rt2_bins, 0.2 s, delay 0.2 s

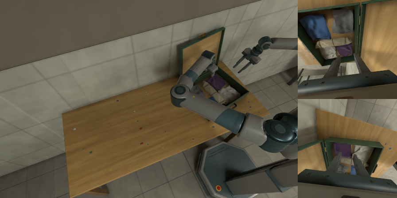R 620 -199 199, 11 30 -95, -99 -8 -14, 47. L 653 59 247, 14 -45 -88, 98 19 6, 54. Base. Camera 60 772 1168, 51 -18 -84, -39 -92 -4

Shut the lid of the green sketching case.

0 122 114 126 135 126 131 153 135 156 143 104 127 136 134 128 128 128
